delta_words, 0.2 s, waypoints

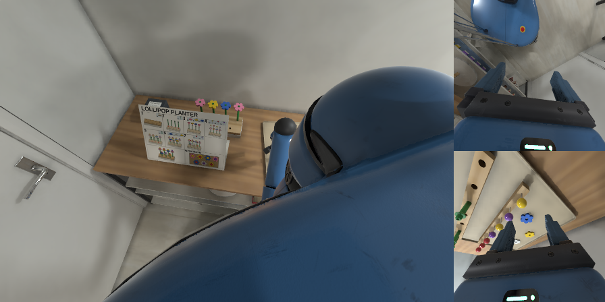R 259 720 450, 23 93 27, -76 0 65, 62. L -238 751 -102, 0 100 0, -82 0 -58, 94. Base. Camera 864, 0 87 50, 100 0 0

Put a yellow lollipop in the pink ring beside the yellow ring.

R right 8 down 20 near 9 tipnear 1 cw 2 L right 0 B500500500
